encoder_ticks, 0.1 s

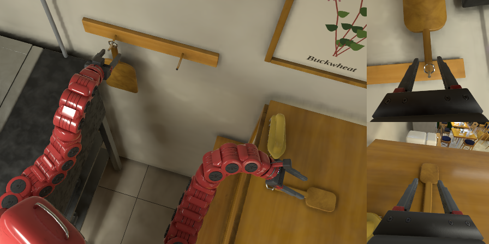R joints 52 26 -25 17 -75 -36 -148, 555 -631 1426, 1 -84 -54, -100 -1 0, 52. L joints 34 27 -33 17 -31 -31 7, 816 124 1471, 86 0 -50, 0 100 0, 49. Torso joints 885. Camera 65 -344 2834, 39 10 -92, 29 -96 2
2644,2340,1766,2241,1199,1641,360,52,2437,2356,1676,2240,1699,1693,2127,49,885

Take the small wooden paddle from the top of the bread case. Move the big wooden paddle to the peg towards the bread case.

2657,2352,1779,2234,1262,1628,377,52,2437,2356,1678,2240,1702,1693,2127,49,885
